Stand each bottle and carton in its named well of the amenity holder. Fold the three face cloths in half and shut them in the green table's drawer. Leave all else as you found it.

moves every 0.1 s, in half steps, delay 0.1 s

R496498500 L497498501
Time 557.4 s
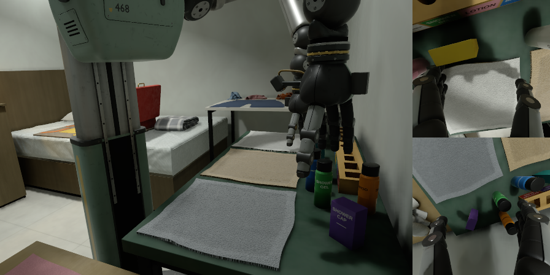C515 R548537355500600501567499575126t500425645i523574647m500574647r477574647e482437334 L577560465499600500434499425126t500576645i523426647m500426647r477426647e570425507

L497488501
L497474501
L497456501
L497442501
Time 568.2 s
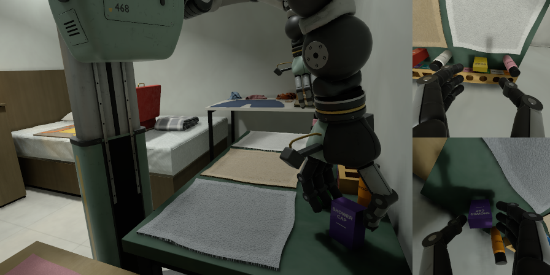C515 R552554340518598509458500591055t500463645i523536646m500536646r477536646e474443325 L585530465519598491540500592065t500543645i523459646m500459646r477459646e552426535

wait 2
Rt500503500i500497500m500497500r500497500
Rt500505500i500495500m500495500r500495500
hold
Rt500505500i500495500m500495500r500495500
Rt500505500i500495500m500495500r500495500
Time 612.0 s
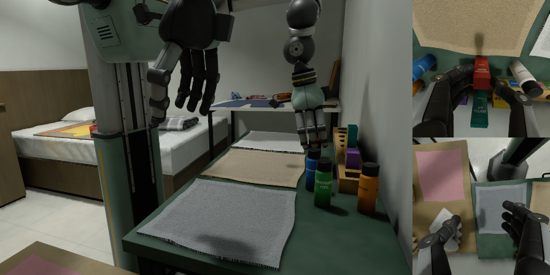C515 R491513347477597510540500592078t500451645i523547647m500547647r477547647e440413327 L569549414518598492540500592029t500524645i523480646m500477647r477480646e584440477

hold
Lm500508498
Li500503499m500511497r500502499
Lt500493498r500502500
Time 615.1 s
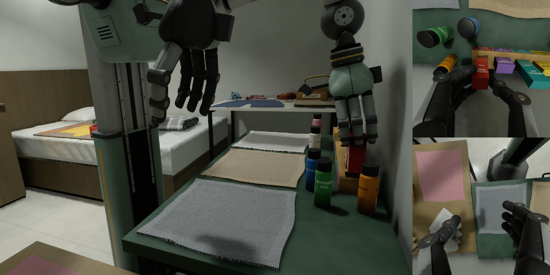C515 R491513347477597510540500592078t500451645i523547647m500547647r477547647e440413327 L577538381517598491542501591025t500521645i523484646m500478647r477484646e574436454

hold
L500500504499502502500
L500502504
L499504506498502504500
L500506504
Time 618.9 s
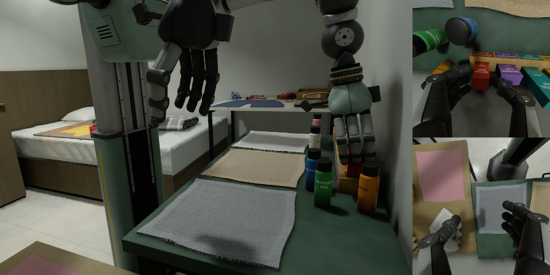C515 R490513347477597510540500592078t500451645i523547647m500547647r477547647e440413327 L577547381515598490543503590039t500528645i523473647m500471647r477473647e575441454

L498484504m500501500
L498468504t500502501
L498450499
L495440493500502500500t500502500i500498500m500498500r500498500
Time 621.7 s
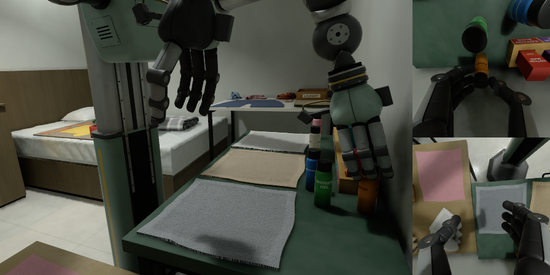C515 R490513347477597510540500592078t500451645i523547647m500547647r477547647e440413327 L571546358525595483554500584024t500521645i523481647m500479647r477481647e561443436

L500498504t500497498i500501499m500503498r500500499
Lt500493497i500502499m500505498r500502499
Lt500491497i500503499m500506498r500504499
Lt500493497
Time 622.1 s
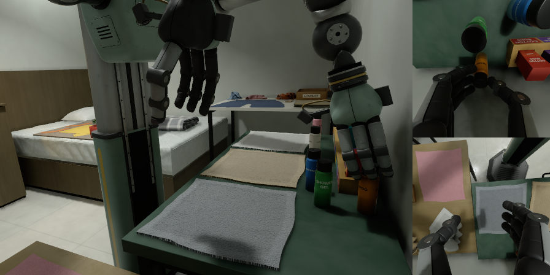C515 R490513347477597510540500592078t500451645i523547647m500547647r477547647e440413327 L571546358525595483554500584022t500519644i523484646m500479647r477482646e561443437

Lt500493498i500503499m500508498r500503499
Lm500509498
hold
Lm500510497
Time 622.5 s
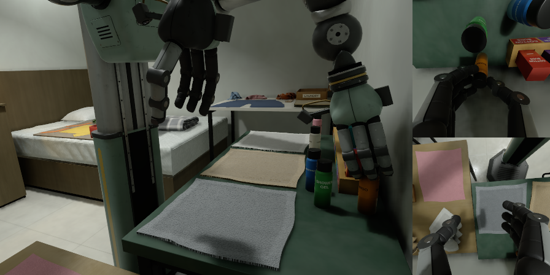C515 R490513347477597510540500592078t500451645i523547647m500547647r477547647e440413327 L571546358525595483554500584021t500517644i523487645m500478647r477486645e561443437

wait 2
L498484504
L498466504e498478499
L499448502e499468502
L499434502e500462504
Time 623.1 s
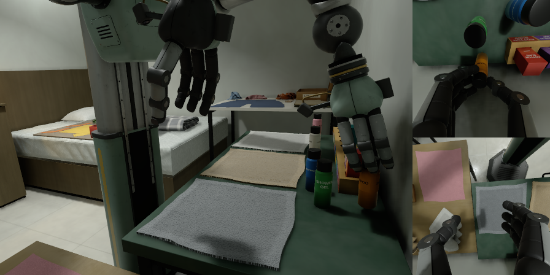C515 R491513347477597510540500592078t500451645i523547647m500547647r477547647e440413327 L571542358525595483554500584021t500518644i523487645m500478647r477486645e561441437

L498430504e501462507
L498432504e499464506
L500430504e497464505
L502430505e496462507
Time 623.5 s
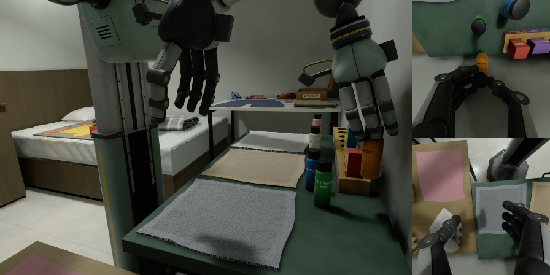C515 R490513347477597510540500592078t500451645i523547647m500547647r477547647e440413327 L571527358525595483554501584021t500518644i523487645m500478647r477486645e562432439

L505432513e502462514
L507444526e511468523
L516460544500498500500e523474536
L523480558e532484547
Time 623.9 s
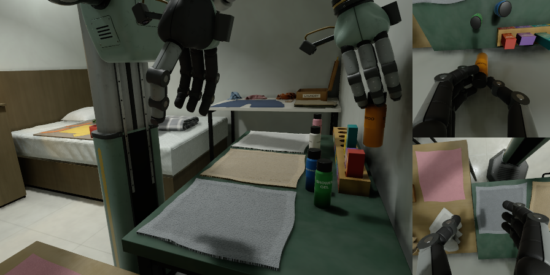C515 R490513347477597510540500592078t500451645i523547647m500547647r477547647e440413327 L573514362526595483554500584021t500518644i523487645m500478647r477486645e563423443

L526492564499498502500e535492551
L527496567
L525500566502498501500
L524498565502498501500
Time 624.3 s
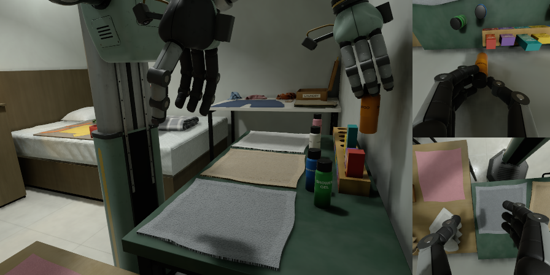C515 R491513347477597510540500592078t500451645i523547647m500547647r477547647e440413327 L578512376525595483553501585021t500518644i523487645m500478647r477486645e571420455

L524498563500498500500
L526498564500496500500
L525498566e520496554
L525498566e518494558
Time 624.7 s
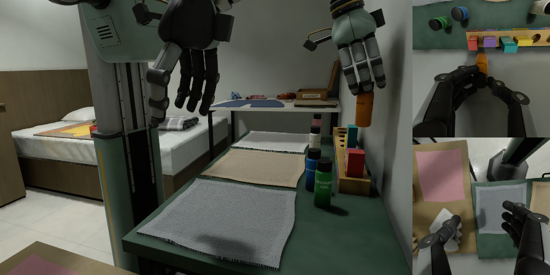C515 R490513347477597510540500592078t500451645i523547647m500547647r477547647e440413327 L584512389525595484551501586021t500518644i523487645m500478647r477486645e577420468

L524498563500498500500e517500555
L526498564e516502557
L525500566502498501500e515504561
L524500565502498501500e511504559
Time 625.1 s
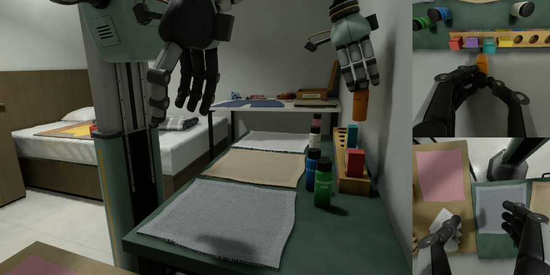C515 R491513347477597510540500592078t500451645i523547647m500547647r477547647e440413327 L590512403525595484550501587021t500518644i523487645m500478647r477486645e581419482

L524498565500496500500e508504560
L524498563e506502561
L526498564500498500500
L524498563
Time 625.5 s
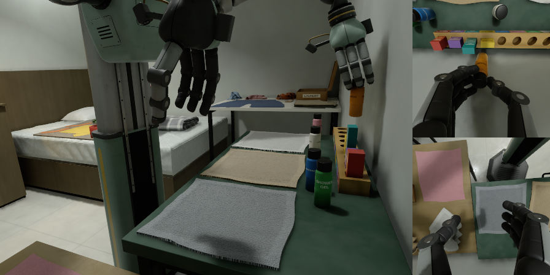C515 R491513347477597510540500592078t500451645i523547647m500547647r477547647e440413327 L596512417526595485548501588021t500518644i523487645m500478647r477486645e583419496

L524498563502498501500
L524498563
L524498563500498500500
L524498563500496500500
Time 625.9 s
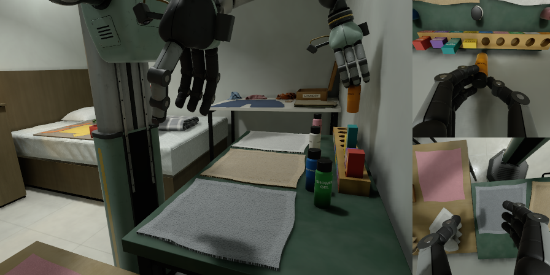C515 R491513347477597510540500592078t500451645i523547647m500547647r477547647e440413327 L602512431525596486547501588021t500518644i523487645m500478647r477486645e583422510

L524498565e490510556
L524498563500498500500e488510556
L524498563500498500500e487514554
L524498563500498500500e485516553
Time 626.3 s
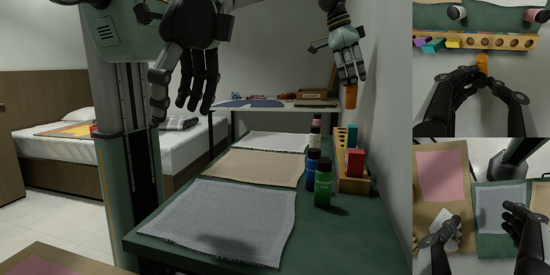C515 R491513347477597510540500592078t500451645i523547647m500547647r477547647e440413327 L607512445525596486545501589021t500517644i523487645m500478647r477486645e581425524

L524498563500498500500
L523498562500498500500
L523498562500498500500
L523498562500496500500
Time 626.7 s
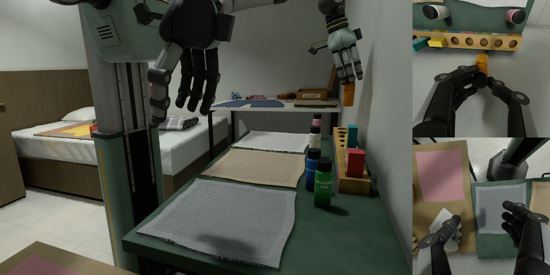C515 R491513347477597510540500592078t500451645i523547647m500547647r477547647e440413327 L613512459525596486544502590021t500517644i523487645m500478647r477486645e577429537

L523498562
L523498562m500511496r500501500
L524498561501498498500
L524502561
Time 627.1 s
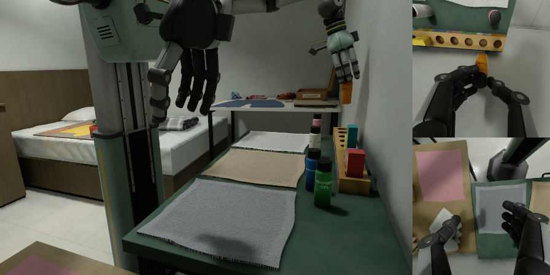C515 R491513347477597510540500592078t500451645i523547647m500547647r477547647e440413327 L619512472525596486543502590021t500518644i523487645m500479647r477486645e571435548

L520516554502498501500
L517534546502498501500
L509550527
L502560510
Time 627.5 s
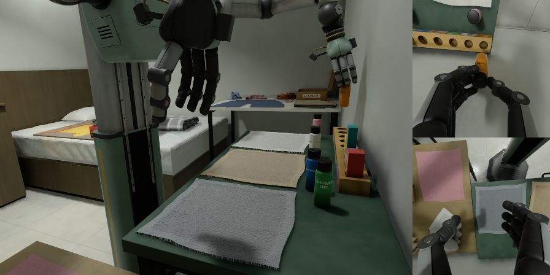C515 R491513347477597510540500592078t500451645i523547647m500547647r477547647e440413327 L624518483525596487541502591021t500518644i523487645m500479647r477487645e567440554

L497564501
L496560500
L497550501
L497534501
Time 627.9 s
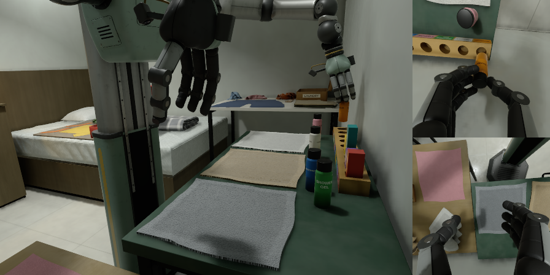C515 R491513347477597510540500592078t500451645i523547647m500547647r477547647e440413327 L624532484525596487541501591021t500518644i523487645m500479647r477487645e568442554

L496516500
hold
hold
hold
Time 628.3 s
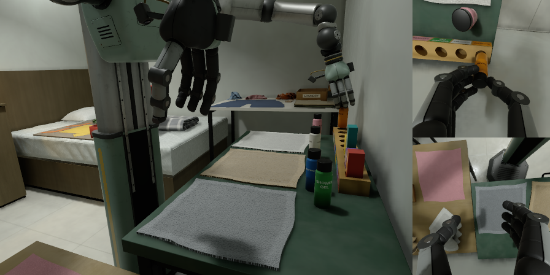C515 R491513347477597510540500592078t500451645i523547647m500547647r477547647e440413327 L624536484525596487541501591021t500518644i523487645m500479647r477487645e568443553

hold
hold
L496496498
hold
L496496498
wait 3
L496500500497500501500
L496502500496500500500
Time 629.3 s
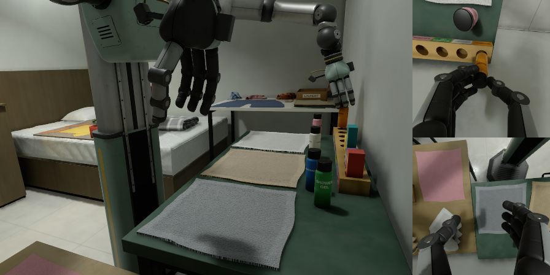C515 R491513347477597510540500592078t500451645i523547647m500547647r477547647e440413327 L624536484525596487541502591021t500518644i523487645m500479647r477487645e568443553

L496504500
L496504500
L496504498
L498506499
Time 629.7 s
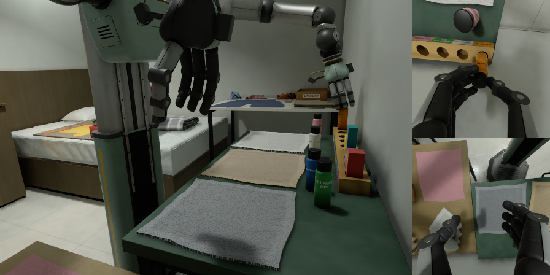C515 R491513347477597510540500592078t500451645i523547647m500547647r477547647e440413327 L623537484525596485541503591021t500518644i523487645m500479647r477487645e568444554

L497508501
L497508501
L497506501
L497506501
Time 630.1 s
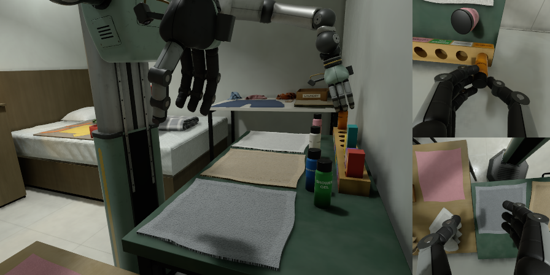C515 R491513347477597510540500592078t500451645i523547647m500547647r477547647e440413327 L624539484525596485541503591021t500518644i523487645m500479647r477487645e568444553

L497506501
L496506498
L496508498
L497508501
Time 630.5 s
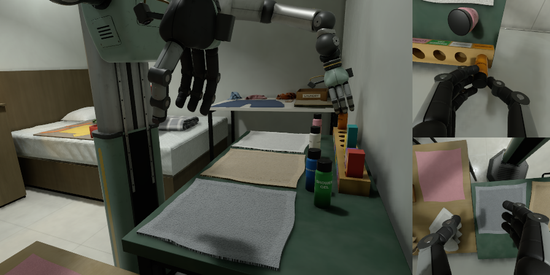C515 R491513347477597510540500592078t500451645i523547647m500547647r477547647e440413327 L623541484525596485541503591021t500518644i523487645m500479647r477487645e568444553

L497506501
L497506501
L497508501e504508496
L496506498e504508497
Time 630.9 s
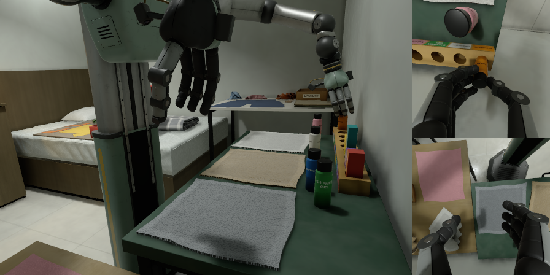C515 R491513347477597510540500592078t500451645i523547647m500547647r477547647e440413327 L624543484525596485541503591021t500518644i523487645m500479647r477487645e569444553

L496502498e506504496
L497498501e503498495
hold
hold
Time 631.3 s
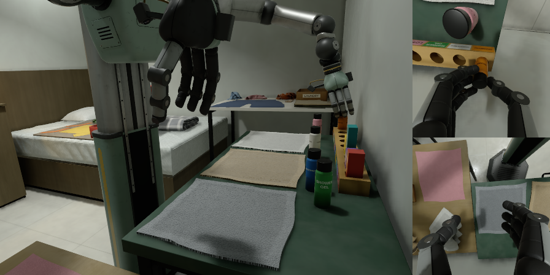C515 R491513347477597510540500592078t500451645i523547647m500547647r477547647e440413327 L623544484525596485541503591021t500518644i523487645m500479646r477487645e569445553

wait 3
Lt500497499m500507498
L496498498t500499500m500501500
Lt500501500i500499500m500499500r500499500
hold
Lt500501500i500498500m500499500r500498500
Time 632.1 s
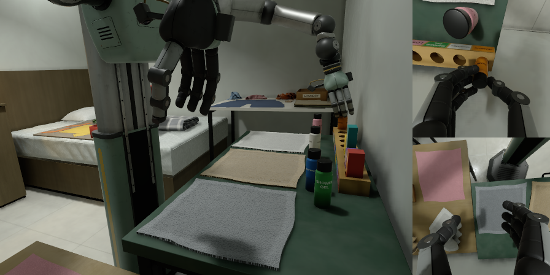C515 R491513347477597510540500592078t500451645i523547647m500547647r477547647e440413327 L623544483525596485541503591023t500519644i523487645m500477647r477486645e569445552

L497498501t500501500i500498500r500498500
Lt500505500i500495500m500496500r500495500
Lt500509500i500490501m500494500r500491501
Lt500508500i500490501r500491501
Li500492501m500497500r500493501
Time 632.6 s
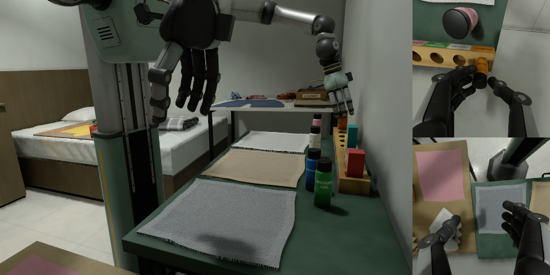C515 R491513347477597510540500592078t500451645i523547647m500547647r477547647e440413327 L623544484525596485541503591031t500523644i523482645m500474647r477482645e569445553

Lm500501500r500495501
hold
Lm500502500
hold
Lm500501500
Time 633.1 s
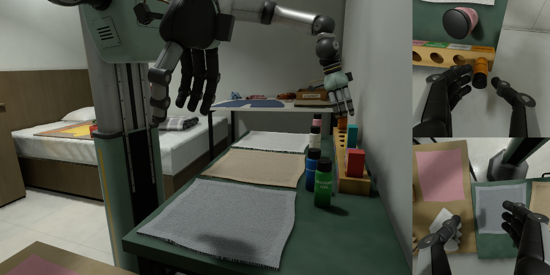C515 R491513347477597510540500592078t500451645i523547647m500547647r477547647e440413327 L623544484525596485541503591037t500528644i523474646m500473647r477474646e569445553

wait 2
L498484499
L498466499
L493450496
L488444492t500502500i500497500m500498500r500497500
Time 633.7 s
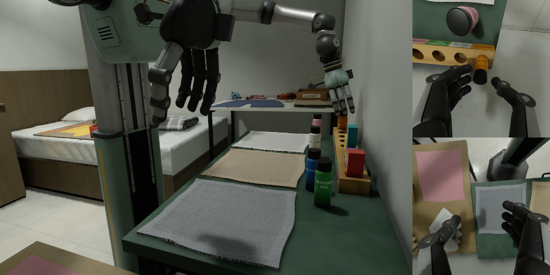C515 R491513347477597510540500592078t500451645i523547647m500547647r477547647e440413327 L624541483525596485541503591037t500528644i523474646m500473647r477474646e568445553

L474456476502500501500t500504500i500495500m500496500r500496500
L462476459
L455490451503500504500
L452496452
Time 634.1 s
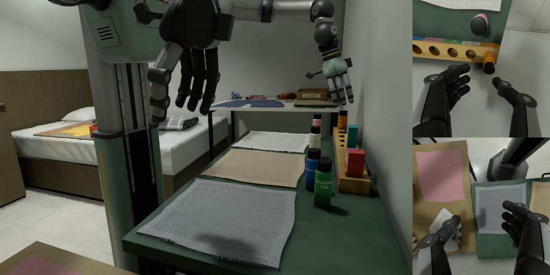C515 R491513347477597510540500592078t500451645i523547647m500547647r477547647e440413327 L619532478525596485541503591042t500531645i523471646m500471647r477471646e569443553

L453496450502500501500
L452498452502500501500
L451498454503500504500
L452498452
